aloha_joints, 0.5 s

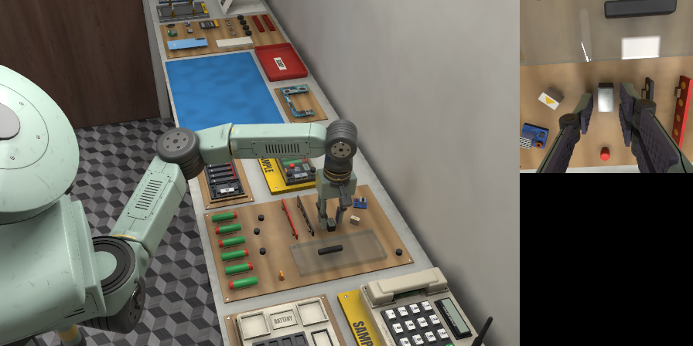R joints -57 101 82 86 79 98 70, 772 124 858, 0 0 -100, -98 19 0, 30. Torso joints 552. Base. Camera 286 -618 1783, 28 69 -67, 93 -37 0
[-0.991, 1.770, 1.439, 1.497, 1.378, 1.715, 1.226, 0.25, 0.552, 0.000, 0.000, 0.000]

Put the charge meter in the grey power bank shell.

[-0.992, 1.766, 1.443, 1.498, 1.382, 1.710, 1.228, 0.06, 0.552, 0.000, 0.000, 0.000]
